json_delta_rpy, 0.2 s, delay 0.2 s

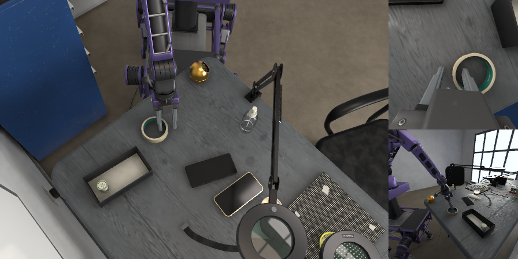R 596 -34 26, 28 6 -96, 23 -97 1, 37. Camera 1091 14 1064, -43 4 -90, -4 100 6

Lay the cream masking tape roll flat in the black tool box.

{}
